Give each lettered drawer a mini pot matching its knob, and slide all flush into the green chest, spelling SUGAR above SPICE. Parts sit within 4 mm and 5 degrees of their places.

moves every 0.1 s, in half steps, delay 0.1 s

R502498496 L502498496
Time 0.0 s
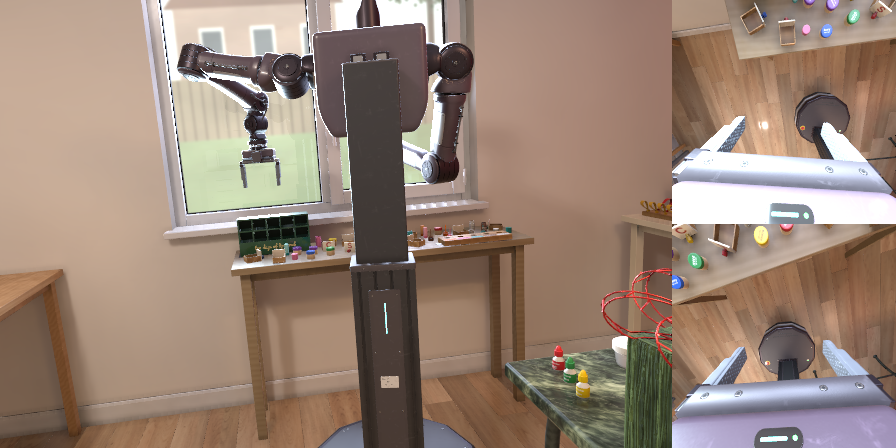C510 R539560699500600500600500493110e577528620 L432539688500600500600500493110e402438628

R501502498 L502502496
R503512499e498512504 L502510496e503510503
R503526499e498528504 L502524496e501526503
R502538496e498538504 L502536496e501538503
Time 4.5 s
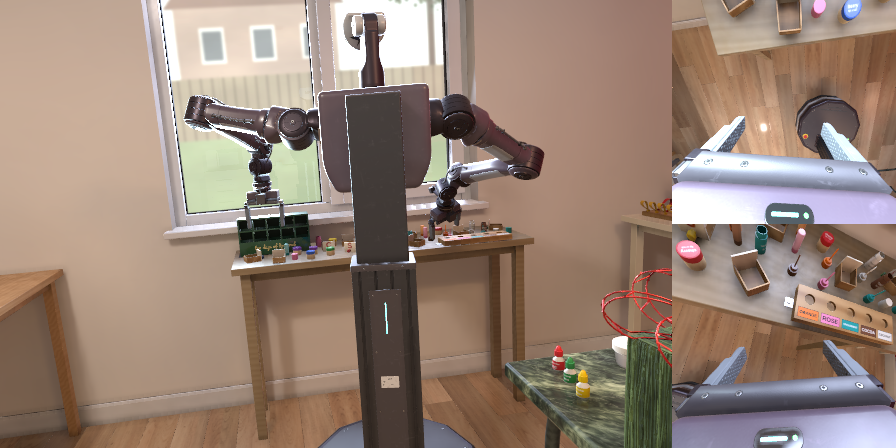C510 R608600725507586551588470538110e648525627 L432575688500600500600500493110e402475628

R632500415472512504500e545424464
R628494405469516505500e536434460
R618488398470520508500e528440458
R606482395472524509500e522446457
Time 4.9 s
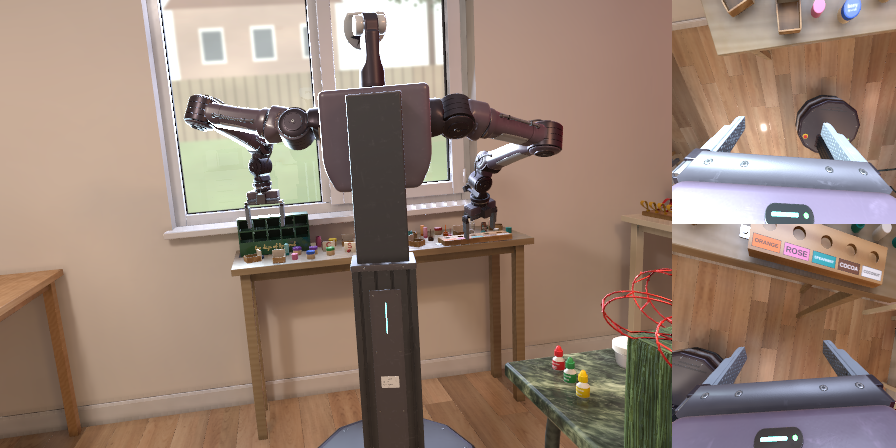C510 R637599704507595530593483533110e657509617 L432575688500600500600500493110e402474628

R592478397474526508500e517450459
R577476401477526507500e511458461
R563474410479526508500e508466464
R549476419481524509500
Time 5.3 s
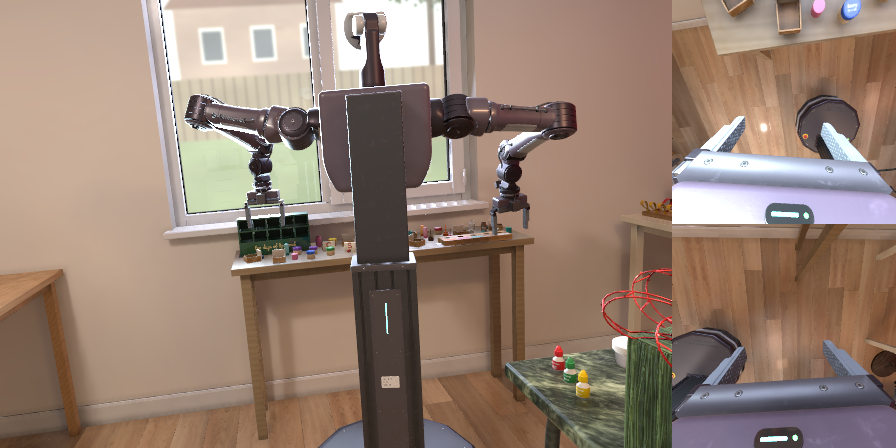C510 R655594683505599511599494515110e660498607 L432575688500600500600500493110e402474628

R536480431485522509500
R528484445489518506500
R518486460492512503500
R510490474495508502500
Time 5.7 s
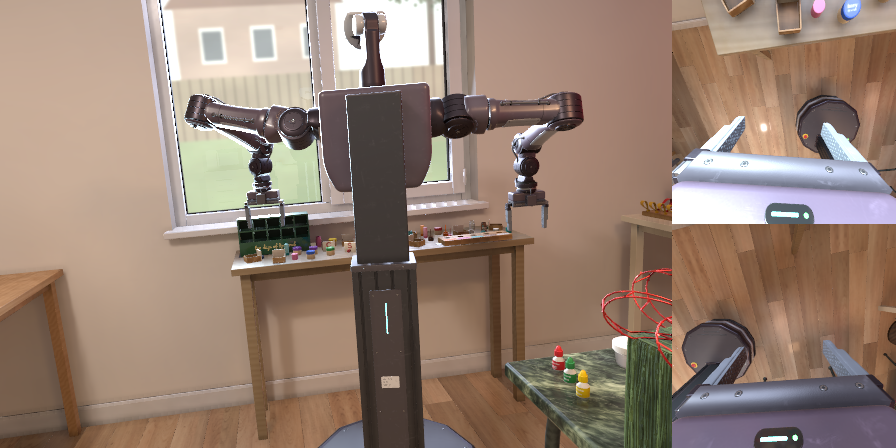C510 R661590670501600501600499501110e660493601 L432575688500600500600500493110e402474628

R504496486
R500498496
hold
hold
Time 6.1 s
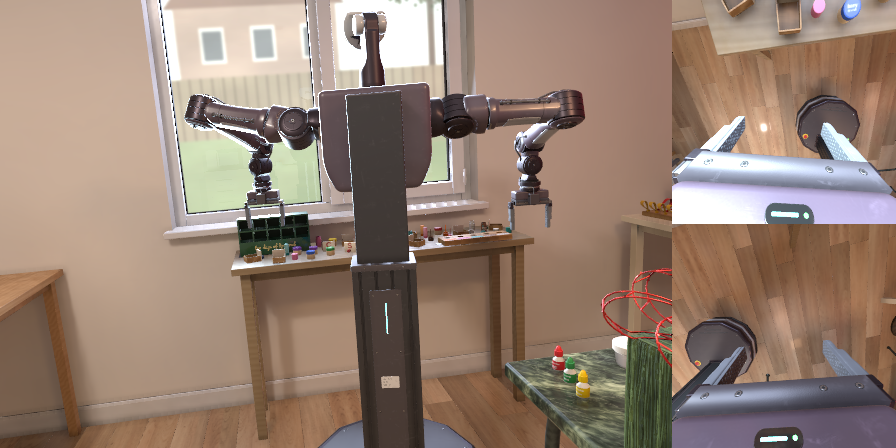C510 R662590669500600500600500500110e660493600 L432575688500600500600500493110e402474628

L499498497
hold
hold
R499498497
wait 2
R499498497 B500500501
B501502505
B502506514
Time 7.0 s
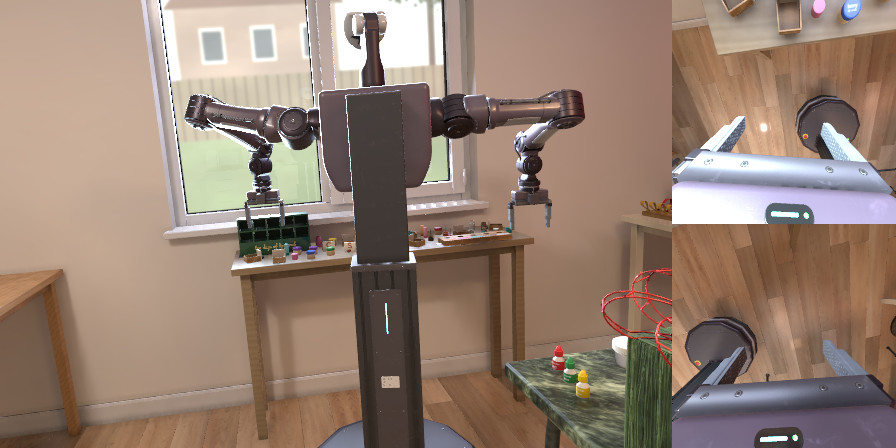C510 R661590669500600500600500501110e660493601 L432575688500600500600500493110e402474628

B503511524
B504516533
B505519541
B506522549
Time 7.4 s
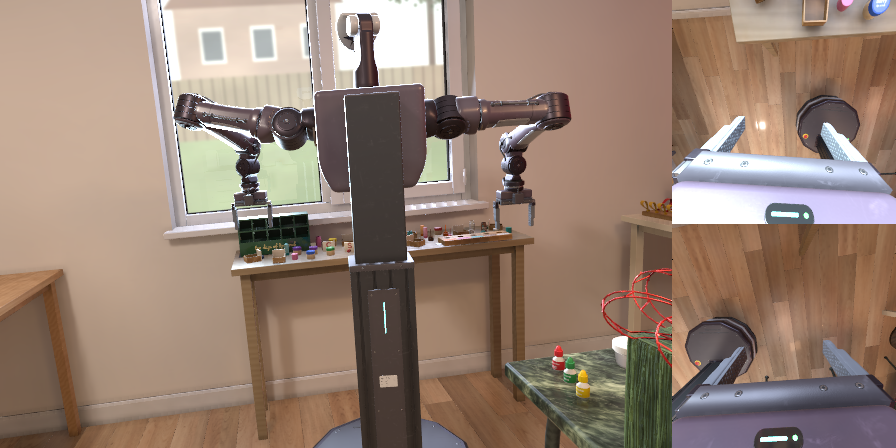C510 R646590684500600500599500510110e652493616 L416575680500600500600500503110e392474617

B507526555
B507529562
B507531567
R497496497500500500500 B508532571
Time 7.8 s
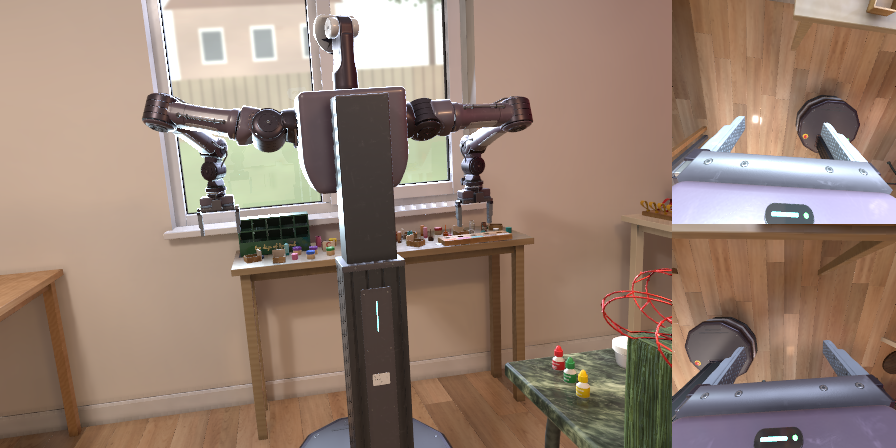C510 R614590709500600500596500529110e632493642 L388575661500600500598500522110e377474595

R498498495 B508534575
B508536578
B508536579
B508536578
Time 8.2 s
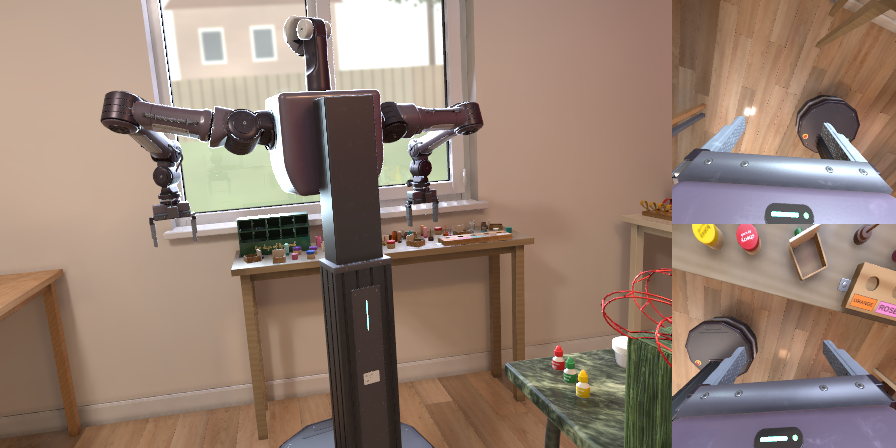C510 R567590729500600500586500551110e600493670 L359575630500600500590500545110e364474562

B508535577
L502498496 B508535575
B508533572
B508531567
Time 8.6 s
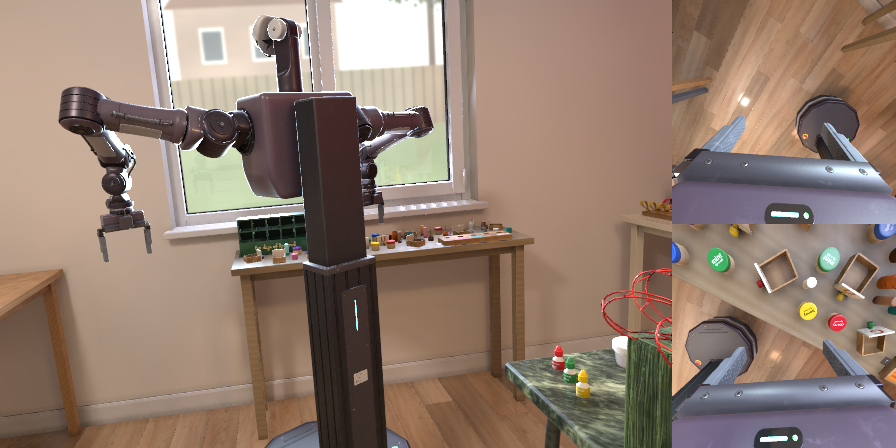C510 R511590738500600500570500572110e564493688 L337575589500600500575500566110e359474529

B507528562
B506525556
B506522549
B505519541
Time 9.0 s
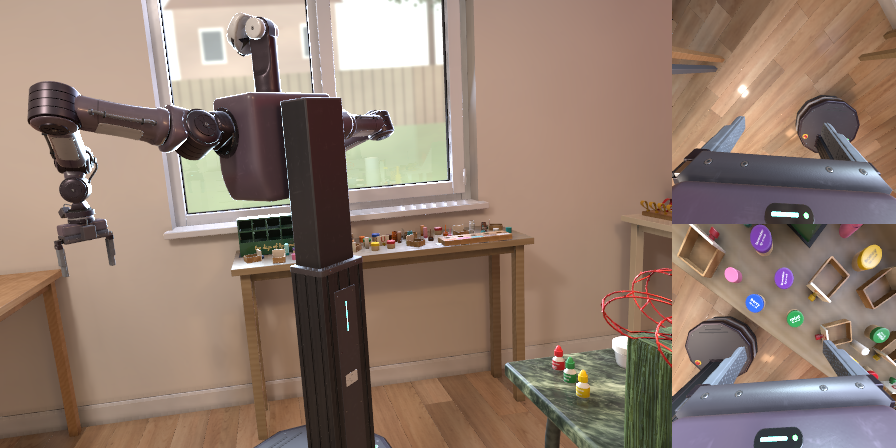C510 R476589737500600500557500582110e534493697 L329575560500600500563500578110e361474503

B504515532
B503510523
R504500502 B502506515
hold
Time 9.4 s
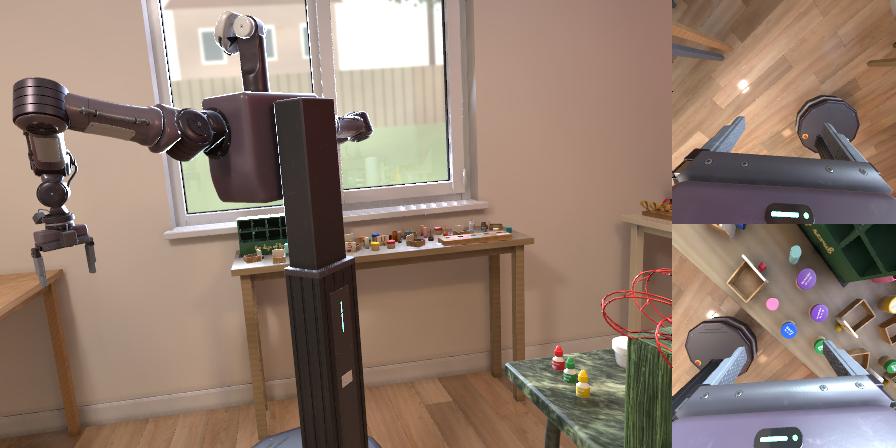C510 R462589735500600500552500586110e521493698 L327575549500600500558500582110e363474492

hold
hold
hold
hold
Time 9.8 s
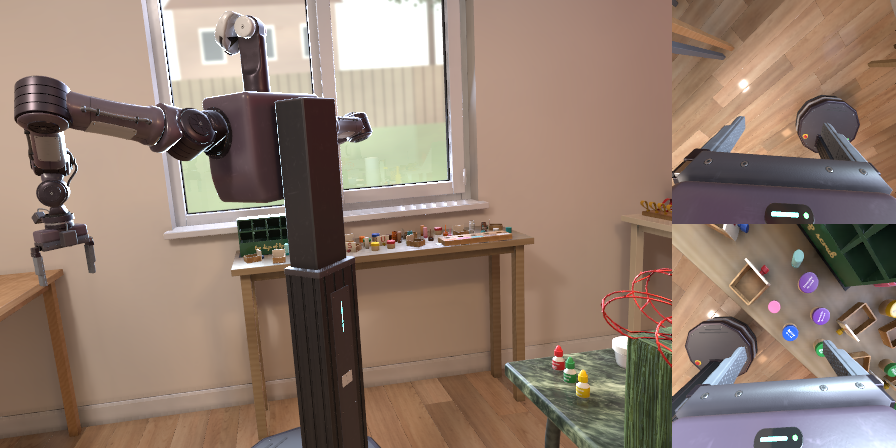C510 R463590735500600500552500586110e521493699 L327575549500600500558500582110e363474492

hold
R504510500500500500460
R512524503500502500460
R515548505500502500460
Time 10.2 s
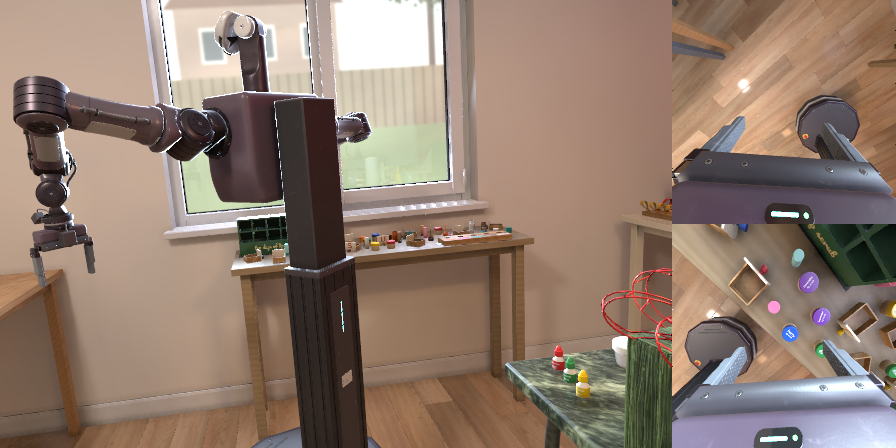C510 R464592735500600500552500585110e520493699 L327575549500600500558500582110e363474492

R517566506
R514556504
R507532503502502501460
R503514499502502501466
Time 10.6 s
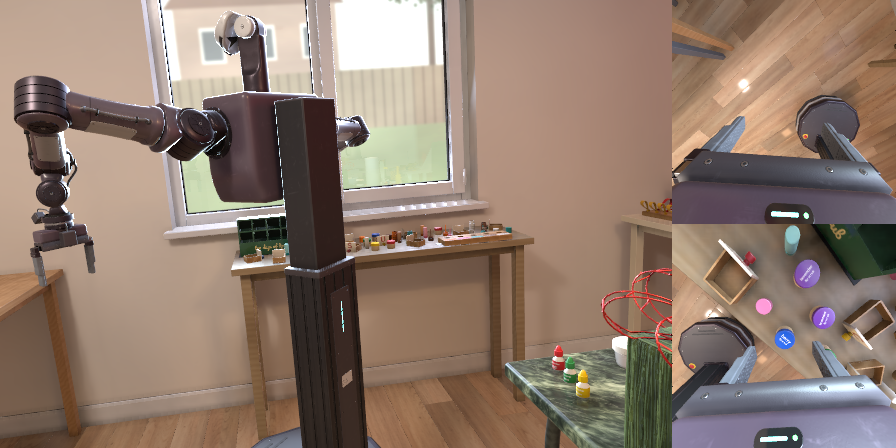C510 R466604737500600500553500585058e518496700 L327575549500600500558500582110e363474492

R503502497
hold
hold
R501516498
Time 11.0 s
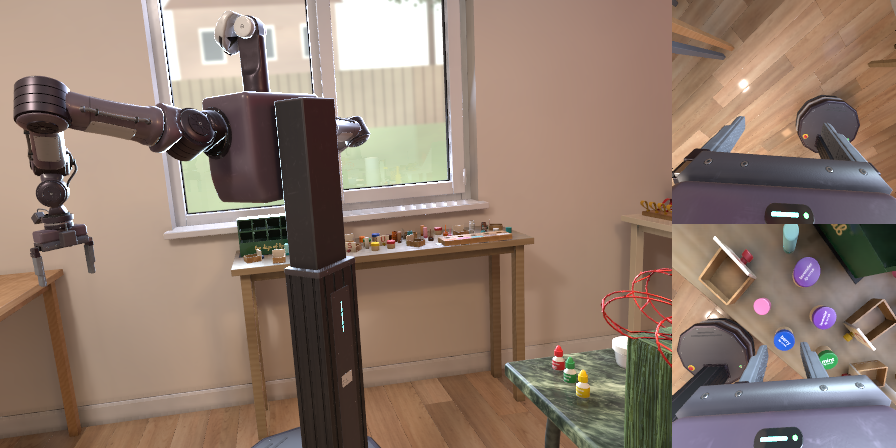C510 R466604737500600500553500585046e518496700 L327575549500600500558500582110e363474492

R501534498
R502536496
R501528498
R503520499
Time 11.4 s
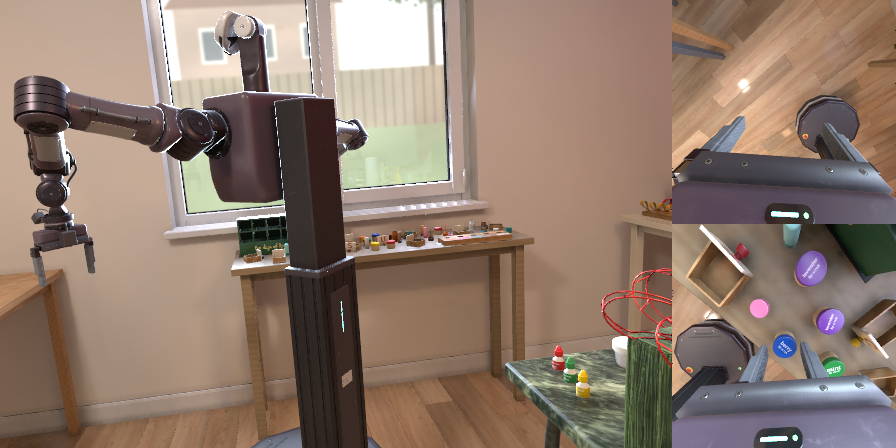C510 R466612736500600500553500585046e516500701 L327575549500600500558500582110e363474492

R501510498500500500484
R501504498
hold
hold
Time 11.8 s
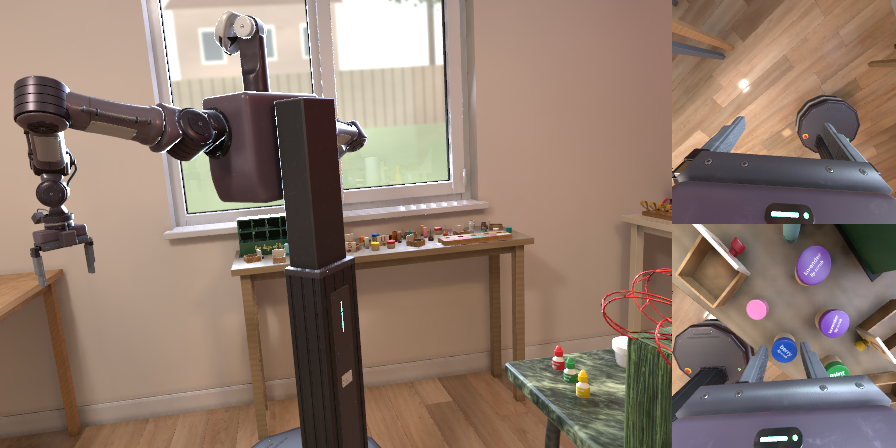C510 R466614736500600500553500585045e515501701 L327575549500600500558500582110e363474492

hold
hold
R501494498
R501474498500500500495
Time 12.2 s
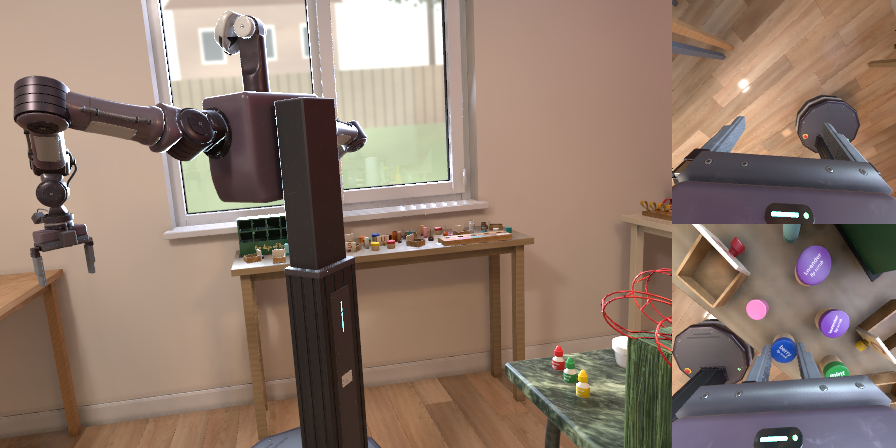C510 R467613736500600500553500585034e515500701 L327575549500600500558500582110e363474492

R498452499
R487434500500498500500
R469430501500492500500
R438452505500476500500
